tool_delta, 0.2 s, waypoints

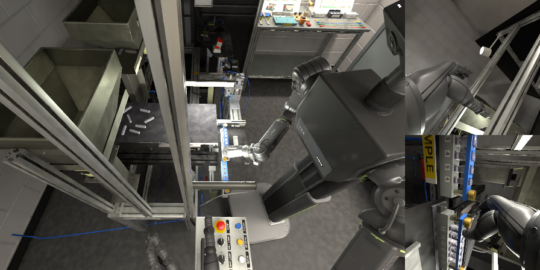R 158 880 496, -30 64 71, -92 0 -39, 19, tips 13 17 104, 13 61 105, 5 36 62, -8 34 55, -18 33 49. L -22 336 37, -31 -13 94, 84 43 34, 81, tips 13 10 103, 18 -89 104, 3 -89 105, -11 -90 102, -24 -88 86. Base. Camera 1793, 2 83 56, 100 -2 0

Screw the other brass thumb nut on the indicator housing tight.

R501499497485500487501t499499500i500500500m500500500r500500499l500500501 L500500500500500500500 B500500500
